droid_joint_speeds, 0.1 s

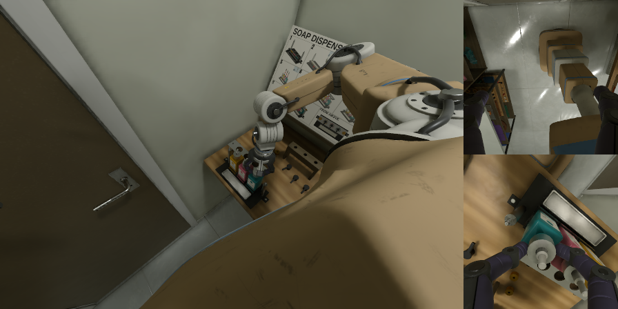R joints 71 58 -104 122 -68 -24 115, 253 -334 994, 0 0 -100, 81 58 0, 30, tips 0 -23 146, 0 24 146. L joints 143 20 -122 96 -84 57 -119, 332 230 1363, -18 0 -98, 0 -100 0, 126, tips 0 75 146, 0 -74 147. Torso joints 724. Base. Head -40 55. Camera 70 -47 1582, 44 -37 -82, -64 -77 0

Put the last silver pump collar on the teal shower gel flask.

[0.38, -0.10, -0.51, -0.01, 0.24, 0.09, -2.13, 0.72, 0.000, 0.000, 0.000, 0.000, 0.000, 0.000, 0.00, 0.01, 0.00, 0.01, 0.00, -0.01, 0.00, 0.00, 0.000, 0.000, 0.000, 0.000, 0.000, 0.000, 0.002, 0.000, 0.000, 0.00, 0.00, 0.00]
